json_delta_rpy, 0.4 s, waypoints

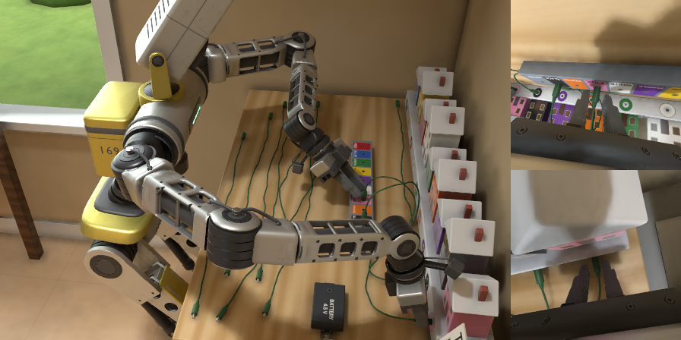R 616 -329 46, 34 0 -94, -1 -100 0, 22. L 493 27 56, 72 -27 -64, 35 94 0, 22. Base. Camera 417 -1077 951, -12 78 -61, 99 14 -2

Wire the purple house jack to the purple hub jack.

{"right": {"position": {"x": -20.3, "y": 4.6, "z": 76.1}, "rotation": {"roll": 4.3, "pitch": -2.9, "yaw": -17.1}, "grip": 0.00}, "left": {"position": {"x": -31.9, "y": 29.5, "z": 47.3}, "rotation": {"roll": 8.8, "pitch": 3.4, "yaw": -5.1}, "grip": 0.00}, "base": {"forward": 0.2, "left": -0.1, "turn_left": 0.0}}
